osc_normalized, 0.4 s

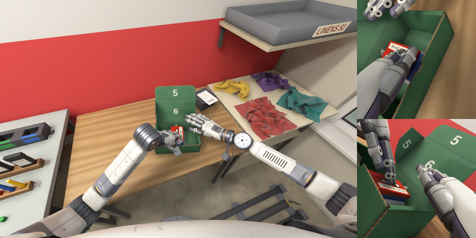R 517 -121 795, 36 45 -81, 51 63 58, 29, tips 56 104 74, 27 144 97, 6 153 102, -17 144 98, -40 123 85. L 426 32 793, -14 9 -99, -83 53 16, 31, tips 56 -104 75, 27 -144 97, 4 -156 99, -17 -145 98, -40 -123 85. Base. Camera 126 -4 1379, 65 -3 -76, -5 -100 0

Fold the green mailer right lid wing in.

[0.015, 0.002, -0.002, 0.000, 0.000, 0.000, 0.39, 0.000, 0.000, 0.000, 0.000, 0.000, 0.000, 0.000, 0.000, 0.000, -0.002, 0.001, 0.009, 0.000, 0.000, 0.000, 0.000, 0.000, 0.000, 0.000, 0.000, 0.000, 0.67, 0.000, 0.000, 0.000, 0.000, 0.000, 0.000, 0.005, 0.024, 0.018, -0.009, -0.002, -0.005, 0.000, 0.000, 0.000, 0.000, 0.000, 0.000]
